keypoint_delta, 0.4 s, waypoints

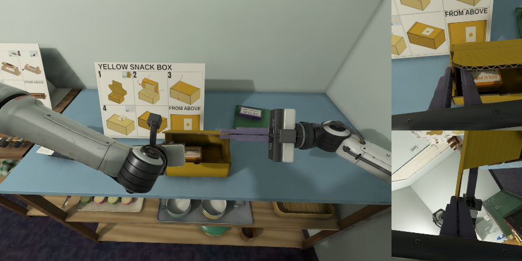R 75 333 312, -99 6 9, -2 72 -69, 2. L -88 433 352, 2 67 75, 100 -5 2, 17. Base. Head 3 46. Camera 560, 0 72 70, 100 0 0

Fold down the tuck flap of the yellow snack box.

R500511491500498497500496509 L468453474513509488513507495 B500500500 E500500
